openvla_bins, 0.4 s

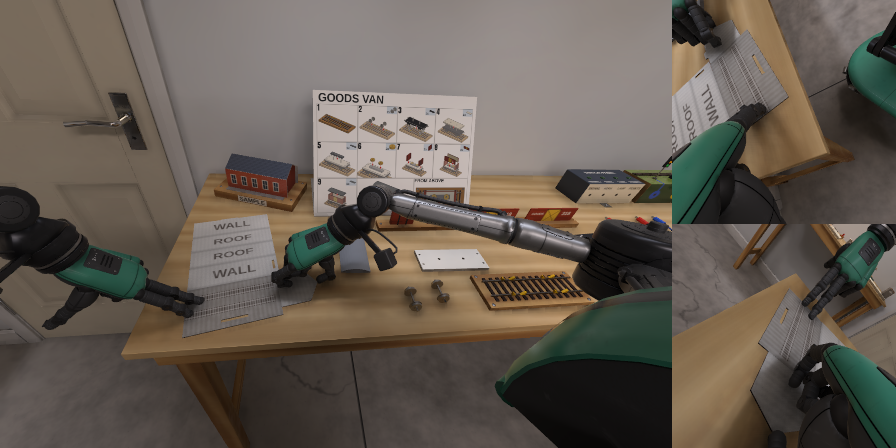R -62 118 544, -17 71 68, -94 8 -32, 29, tips 16 16 107, 16 77 107, 6 44 74, -10 40 66, -21 39 59. L -346 154 443, -36 78 51, -87 -9 -48, 96, tips 17 30 115, 26 -144 96, 4 -161 92, -8 -30 78, -19 -32 73. Base. Camera 435, 7 -78 -63

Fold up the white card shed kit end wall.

125 129 128 128 128 128 75 129 129 128 128 128 128 128 128 128 128 128 128 128 128 128 128 128 128 128 128 128 255 128 128 128 129 129 130 129 128 128 128 128 128 128 128 128 128 128 128
